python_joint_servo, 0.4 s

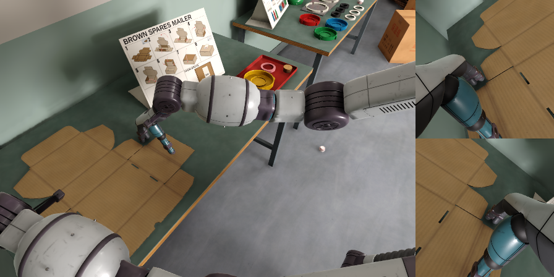R joints 58 -1 -40 59 12 -75 35, 830 72 812, -18 0 -98, 98 0 -18, 119, tips 21 -14 152, 30 130 154, 6 130 154. L joints 52 25 -1 56 26 -71 -13, 824 502 813, -19 0 -98, -98 -1 19, 119, tips 21 14 152, 30 -130 154, 6 -131 154. Torso joints 540. Base. Camera 296 481 1540, 41 -54 -74, -80 -60 0
right.servo_j([1.016, -0.010, -0.699, 1.034, 0.208, -1.301, 0.614])
right.gripper.move(0.119)
right.move_thumb(0.021, -0.014, 0.152)
right.move_index(0.030, 0.130, 0.154)
right.move_middle(0.006, 0.130, 0.154)
left.servo_j([0.902, 0.433, -0.015, 0.973, 0.450, -1.237, -0.228])
left.gripper.move(0.119)
left.move_thumb(0.021, 0.014, 0.152)
left.move_index(0.030, -0.130, 0.154)
left.move_middle(0.006, -0.131, 0.154)
torso.move(0.540)
base.move(0.000, 0.000, 0.000)

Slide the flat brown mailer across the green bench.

right.servo_j([0.989, 0.007, -0.695, 1.108, 0.218, -1.364, 0.618])
right.move_middle(0.006, 0.131, 0.155)
left.servo_j([0.860, 0.445, -0.005, 1.053, 0.458, -1.295, -0.207])
left.move_thumb(0.021, 0.013, 0.152)
left.move_middle(0.006, -0.129, 0.155)
torso.move(0.539)
